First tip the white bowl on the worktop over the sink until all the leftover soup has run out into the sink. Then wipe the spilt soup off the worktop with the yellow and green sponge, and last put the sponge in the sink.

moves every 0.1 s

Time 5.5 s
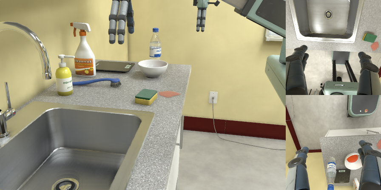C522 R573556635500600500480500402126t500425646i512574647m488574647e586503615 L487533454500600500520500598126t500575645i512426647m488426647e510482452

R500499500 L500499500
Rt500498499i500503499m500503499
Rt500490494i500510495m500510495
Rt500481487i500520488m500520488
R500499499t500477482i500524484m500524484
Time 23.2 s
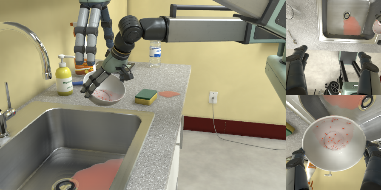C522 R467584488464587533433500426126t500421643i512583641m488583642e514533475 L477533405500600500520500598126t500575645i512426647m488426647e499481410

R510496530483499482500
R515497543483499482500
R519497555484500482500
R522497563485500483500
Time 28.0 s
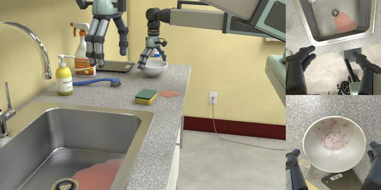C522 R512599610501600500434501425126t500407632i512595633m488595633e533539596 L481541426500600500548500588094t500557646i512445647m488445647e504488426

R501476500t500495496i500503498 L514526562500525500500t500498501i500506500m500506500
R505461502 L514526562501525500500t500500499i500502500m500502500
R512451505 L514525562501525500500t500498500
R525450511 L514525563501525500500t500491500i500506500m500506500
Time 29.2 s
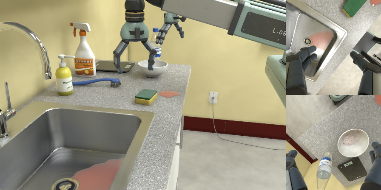C522 R534572620500600500434500425126t500404631i512595633m488595633e553516604 L494567486500600500597500523087t500553646i512449647m488449647e517511476

L514526562500525500500
L513525562501525500500
L513525562501525500500
L514525562501526500500
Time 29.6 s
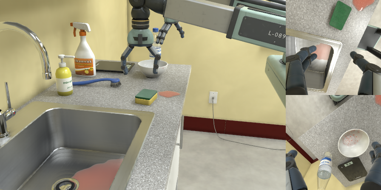C522 R535572620501600500434501425126t500404631i512595633m488595633e553515604 L498575506500600500600500495087t500553646i512449647m488449647e520517493

L514527562500525500500
L513530560500524500500
L512533555500522500500
L509535541501517500500
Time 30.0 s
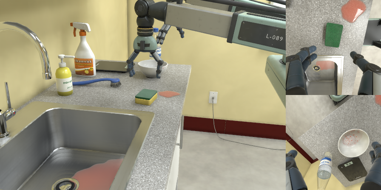C522 R535572620501600500434501425126t500404631i512595633m488595633e553515604 L502585525500600499595500469087t500553646i512449647m488449647e522525510

L506533527501511500500
L503524514501506500500
hold
hold
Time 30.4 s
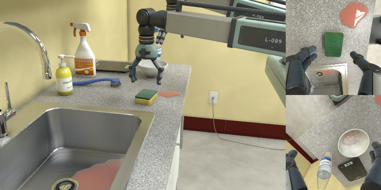C522 R535572620501600500434501425126t500404631i512595633m488595633e553515604 L503593530500600500593500463087t500553646i512449647m488449647e523533516

hold
hold
hold
hold
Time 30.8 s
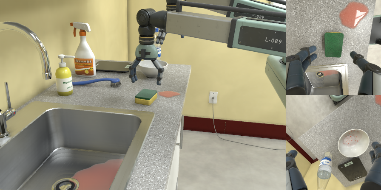C522 R535572620501600500434501425126t500404631i512595633m488595633e553515604 L503593531500600500593500462087t500553646i512449647m488449647e523533516

L500499498
L500499497
hold
hold
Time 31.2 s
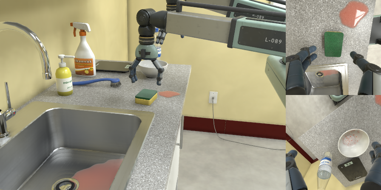C522 R535572620501600500434501425126t500404631i512595633m488595633e553515604 L503593530500600500593500463087t500553646i512449647m488449647e523533515

hold
hold
L500509501t500497500i500501500m500501500
L501519502t500490500i500507500m500507500
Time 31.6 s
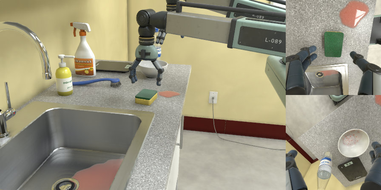C522 R535572620501600500434501425126t500404631i512595633m488595633e553515604 L503594530500600500593500463086t500552646i512449647m488449647e523533515

L501530503t500496500i500502500m500502500
L501536503t500490500i500508500m500508500
L500534501t500501500i500502500m500502500
L500528500t500495500i500507500m500507500
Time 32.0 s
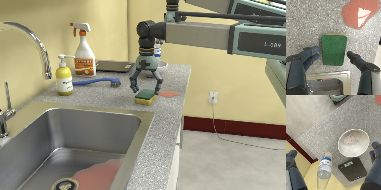C522 R535572620501600500434501425126t500404631i512595633m488595633e553515604 L503604531500600500593500463072t500544646i512455647m488455647e523542516

L500518499t500505500i500497500m500497500
hold
hold
hold
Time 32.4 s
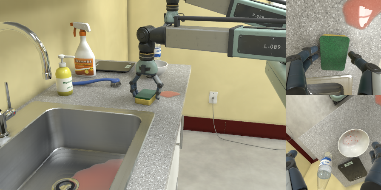C522 R535572620501600500434501425126t500404631i512595633m488595633e553515604 L503609531500600500593500463079t500548646i512453647m488453647e523546516

hold
Lt500494500i500506500m500506500
Lt500487500i500512500m500512500
hold
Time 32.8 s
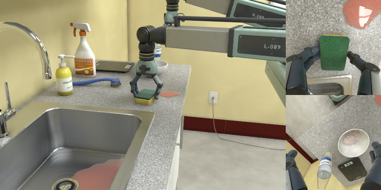C522 R535572620501600500434501425126t500404631i512595633m488595633e553515604 L503609531500600500593500463064t500541646i512460647m488460647e523546516

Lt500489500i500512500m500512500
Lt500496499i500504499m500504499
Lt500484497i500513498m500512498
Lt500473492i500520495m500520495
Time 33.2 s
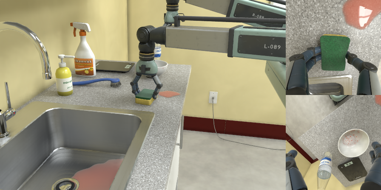C522 R535572620501600500434501425126t500404631i512595633m488595633e553515604 L503609531500600500593500463053t500536645i512465646m488465646e523546516

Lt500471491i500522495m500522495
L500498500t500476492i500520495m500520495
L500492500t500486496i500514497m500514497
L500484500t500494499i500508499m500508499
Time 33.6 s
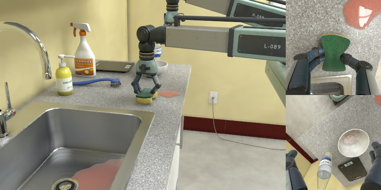C522 R535572620501600500434501425126t500404631i512595633m488595633e553515604 L503608531500600500593500463025t500520642i512477645m488477645e523546516

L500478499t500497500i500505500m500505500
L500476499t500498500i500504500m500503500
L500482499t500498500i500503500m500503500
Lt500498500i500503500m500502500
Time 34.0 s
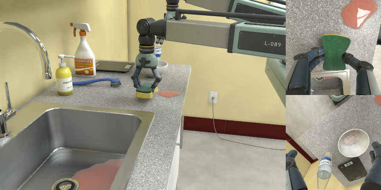C522 R535572620501600500434501425126t500404631i512595633m488595633e553515604 L503601531500600500593500463035t500526645i512474647m488475646e524540516

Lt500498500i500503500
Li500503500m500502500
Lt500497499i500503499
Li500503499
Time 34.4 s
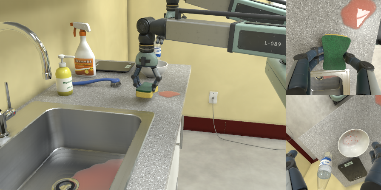C522 R535572620501600500434501425126t500404631i512595633m488595633e553515604 L503601531500600500593500463040t500530646i512472647m488472647e523540516

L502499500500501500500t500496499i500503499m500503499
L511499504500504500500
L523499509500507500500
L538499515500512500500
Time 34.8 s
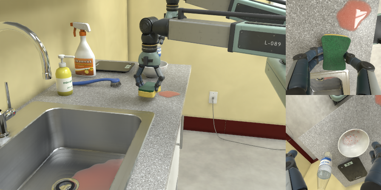C522 R535572620501600500434501425126t500404631i512595633m488595633e553515604 L507601533500600500591500458042t500530646i512471647m488471647e526539517

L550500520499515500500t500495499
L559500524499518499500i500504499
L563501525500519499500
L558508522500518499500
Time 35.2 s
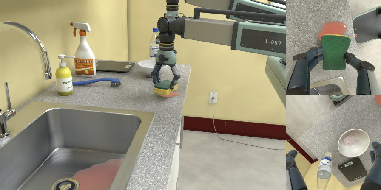C522 R535572620501600500434501425126t500404631i512595633m488595633e553515604 L525601540500600499581500442043t500531646i512471647m488471647e541540523

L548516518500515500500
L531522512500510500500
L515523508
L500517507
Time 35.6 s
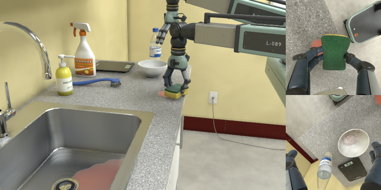C522 R535572620501600500434500425126t500404631i512595633m488595633e553515604 L535607544500600499574500433043t500531646i512471647m488471647e552545526

L491510510
L484503514t500495499
L480501518
L476500521
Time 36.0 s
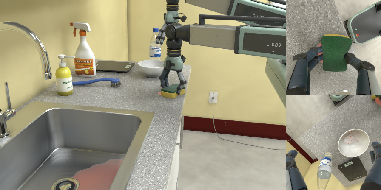C522 R535572620500600500434500425126t500404631i512595633m488595633e553515604 L530609549500600499574499433043t500531646i512471647m488472647e548547530

L475500522
L476500521
L478500518
L480500510
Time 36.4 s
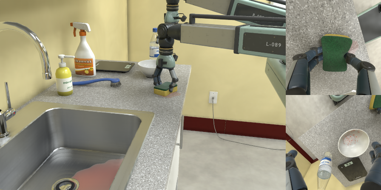C522 R535572620500600500434500425126t500404631i512595633m488595633e553515604 L523609556500600499574499433043t500531646i512471647m488472647e540547537

L482500502
L486500494
L490499488
L499499484
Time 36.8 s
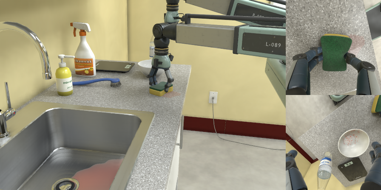C522 R535572620501600500434500425126t500404631i512595633m488595633e553515604 L518609554500600499574500433043t500531646i512471647m488472647e536547537

L508500482
L516500480
L522500478
L525500477
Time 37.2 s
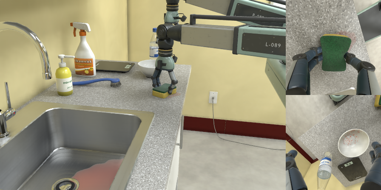C522 R535572620501600500434500425126t500404631i512595633m488595633e553515604 L523609548500600500574500433043t500531646i512471647m488471647e540547531

L525500477
L523500479
L519499482
L514493487
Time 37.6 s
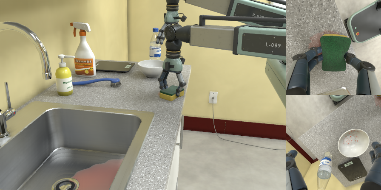C522 R535572620501600500434500425126t500404631i512595633m488595633e553515604 L530609542500600500574500433043t500531646i512471647m488471647e547547525

L508485491
L500473491
L492464487
L479467474
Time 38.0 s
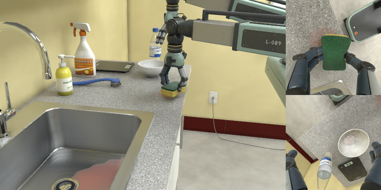C522 R535572620501600500434500425126t500404631i512595633m488595633e553515604 L530601539500600500574500433043t500531646i512471647m488471647e549541522

L468476461
L460487452
L457493449
L460496453
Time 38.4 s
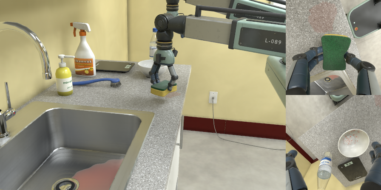C522 R535572620501600500434500425126t500404631i512595633m488595633e553515604 L518597524500600500574500433043t500531646i512471647m488471647e539536511

L467498460
L478498473
hold
hold
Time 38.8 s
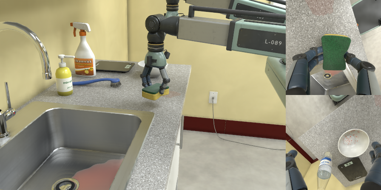C522 R535572620501600500434501425126t500404631i512595633m488595633e553515604 L511596516500600500574500433043t500531646i512471647m488471647e532536503

hold
hold
hold
L493500492
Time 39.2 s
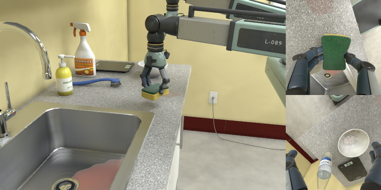C522 R535572620501600500434501425126t500404631i512595633m488595633e553515604 L511596516500600499574500433043t500531646i512471647m488471647e532536503

L486499483
L477499472
L470499464
L463499456
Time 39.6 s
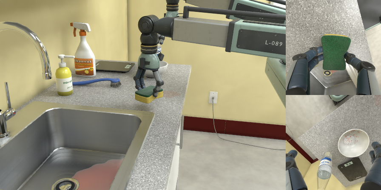C522 R535572620501600500434500425126t500404631i512595633m488595633e553515604 L503596507500600500574500433043t500531646i512471647m488471647e527536497

L458499450
L455498447
L454499445
L454503445
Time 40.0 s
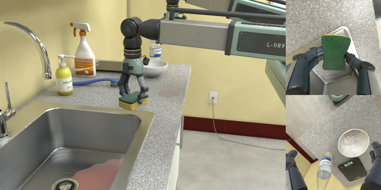C522 R535572620501600500434500425126t500404631i512595633m488595633e553515604 L489596491500600500574500433043t500531646i512471647m488471647e514536484

L455510447
L459525453
L465540462500499501500
L475554474
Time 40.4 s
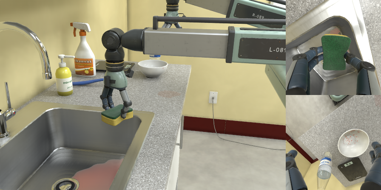C522 R535572620501600500434501425126t500404631i512595633m488595633e553515604 L476605476500600500574500433043t500531646i512471647m488471647e502541472

L484563485
L491568493
L495569497
L496569499500500500500
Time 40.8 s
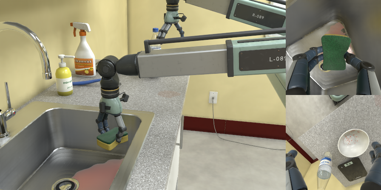C522 R535572620501600500434501425126t500404631i512595633m488595633e553515604 L473624474500600500575500433043t500531646i512471647m488471647e497559469

L497566500
L497559500
L498550500
L499539500
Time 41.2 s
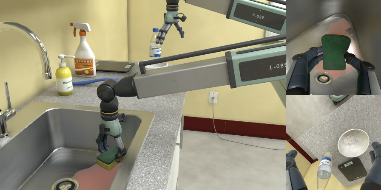C522 R534572620501600500434501425126t500404631i512595633m488595633e553515604 L472645474500600500575499433043t500531646i512471647m488471647e496576469

L499529500
L499517500
L500508500
hold
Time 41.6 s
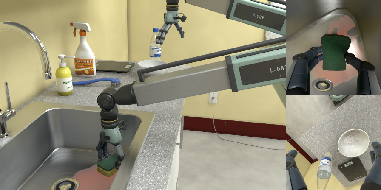C522 R535572620501600500434501425126t500404631i512595633m488595633e553515604 L472651474500600500575500433043t500531646i512471647m488471647e495583469

hold
hold
hold
L500500500
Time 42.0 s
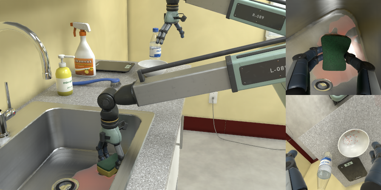C522 R535572620501600500434501425126t500404631i512595633m488595633e553515604 L472651474500600500575500433043t500531646i512471647m488471647e495583469

hold
hold
Lt500497500i500502500m500502500
Lt500504500i500495500m500495500
